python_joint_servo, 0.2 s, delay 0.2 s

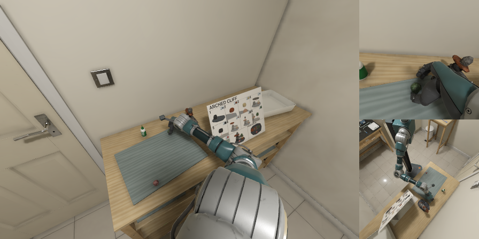R joints -9 49 15 87 26 -51 62, 486 -566 37, 33 12 -94, 50 -86 6, 50, tips 14 14 125, 24 79 126, 7 79 125, -10 41 66, -21 39 60. Torso joints 762. Base. Head -57 41. Camera 97 -77 672, 41 -63 -66, -84 -54 0
arm.servo_j([-0.150, 0.847, 0.255, 1.521, 0.461, -0.887, 1.084])
arm.gripper.move(0.050)
arm.move_thumb(0.014, 0.014, 0.125)
arm.move_index(0.024, 0.079, 0.126)
arm.move_middle(0.007, 0.079, 0.125)
arm.move_ring(-0.010, 0.041, 0.066)
arm.move_little(-0.021, 0.039, 0.060)
torso.move(0.762)
base.move(0.000, 0.000, 0.000)
head.move(-1.000, 0.720)

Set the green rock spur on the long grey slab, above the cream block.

arm.servo_j([-0.140, 0.832, 0.241, 1.495, 0.448, -0.864, 1.079])
arm.gripper.move(0.039)
arm.move_thumb(0.015, 0.021, 0.124)
arm.move_index(0.024, 0.075, 0.126)
arm.move_middle(0.006, 0.074, 0.125)
arm.move_ring(-0.010, 0.041, 0.065)
arm.move_little(-0.021, 0.039, 0.059)
head.move(-0.998, 0.720)
